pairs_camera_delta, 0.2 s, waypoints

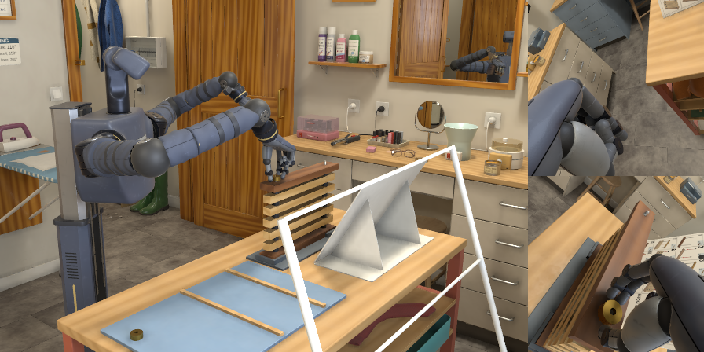R 33 -1 1637, 0 97 26, 61 -20 76, 32, tips 15 23 124, 24 70 125, 6 70 125, -10 40 66, -21 39 59. L -31 -171 2208, 3 97 26, -99 -1 17, 0, tips 21 -44 80, 17 -47 124, 6 -44 74, -10 -40 66, -22 -39 60. Base. Camera 687, 0 -97 -26

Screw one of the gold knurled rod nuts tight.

R: position x=+1 y=+1 z=+0 rotation rx=+0.4 ry=-41.6 rz=-11.2 grip=-10 thumb thumb_x=+0 thumb_y=+5 thumb_z=+0 index index_x=+0 index_y=-5 index_z=+0 middle middle_x=+0 middle_y=-7 middle_z=+0 ring ring_x=+0 ring_y=+0 ring_z=+0 little little_x=+0 little_y=+0 little_z=+0 | L: position x=+0 y=+0 z=+1 rotation rx=-0.2 ry=+0.6 rz=-0.1 thumb thumb_x=+0 thumb_y=+0 thumb_z=+0 index index_x=+0 index_y=-1 index_z=+1 middle middle_x=+0 middle_y=+1 middle_z=+1 ring ring_x=+0 ring_y=+0 ring_z=+1 little little_x=+0 little_y=+0 little_z=+0 | base forward=+0 left=+0 turn_left=+0.0
